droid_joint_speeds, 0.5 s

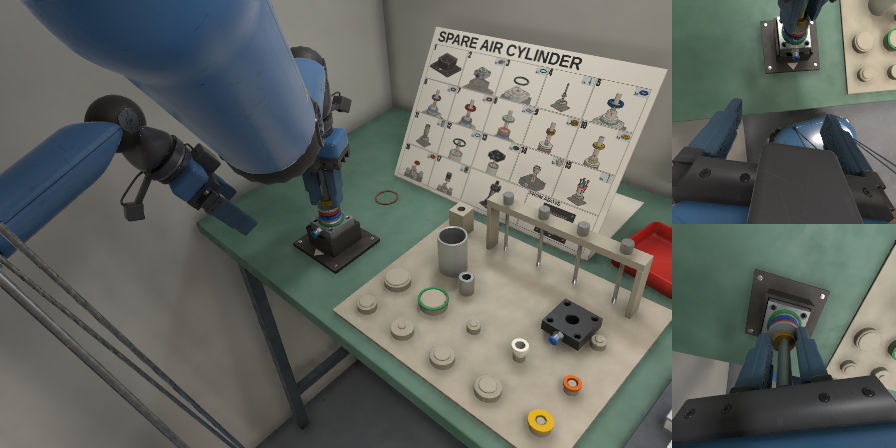R joints -41 35 48 0 -83 -158, 494 142 908, 0 0 -100, 32 -95 0, 29. L joints 10 -30 126 17 -71 -35, 353 204 955, 46 -19 -86, -39 -92 0, 94. Torso joints 819. Base. Camera -8 -416 1431, 53 58 -61, 64 -75 -15

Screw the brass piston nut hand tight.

[0.00, 0.01, -0.02, 0.00, 0.01, 0.24, 0.80, 0.00, 0.00, 0.00, 0.00, 0.00, 0.00, 0.00, 0.000, 0.000, 0.000, 0.000]
